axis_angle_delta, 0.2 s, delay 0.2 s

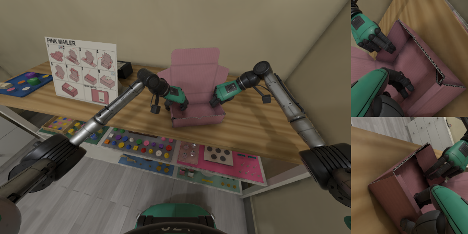R 577 -208 41, 36 9 -93, -28 96 -1, 2, tips 20 44 122, 22 62 124, 9 60 125, -10 44 56, -22 42 51. L 548 1 44, 33 8 -94, -12 99 4, 49, tips 18 -15 124, 24 -81 125, 6 -76 125, -10 -40 65, -21 -39 59. Base. Head 0 41. Camera 138 0 441, 66 0 -75, 0 -100 0

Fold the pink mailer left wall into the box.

right position: 0.0 0.1 -0.5; rotation: -0.11 0.85 -0.52 0.4; gripper: 0.0; thumb: 0.8 3.2 -2.0; index: -0.1 -1.1 -0.4; middle: -0.4 -1.9 -1.0; ring: 0.0 0.0 0.0; little: 0.0 0.0 0.0
left position: 0.0 0.6 -0.8; rotation: 0.91 0.24 0.33 5.0; gripper: 3.7; thumb: -0.3 -0.9 -0.1; index: -0.1 0.2 0.0; middle: 0.0 0.3 -0.1; ring: 0.0 0.0 -0.1; little: 0.0 -0.1 0.0
base: 0.0 0.0 0.0
head: -0.1 0.0
